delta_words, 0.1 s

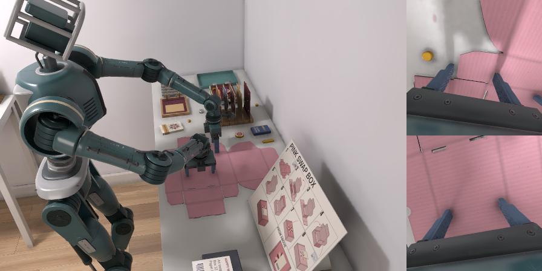R -69 1010 1223, -5 94 35, 99 0 14, 95. L -2 1012 1408, 1 100 -7, 13 -7 -99, 80. Base. Camera 1027, -3 56 83, 100 6 0

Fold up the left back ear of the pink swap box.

R down 11 tipaway 0 close 1 L right 2 down 3 near 10 tipnear 1 B500500500
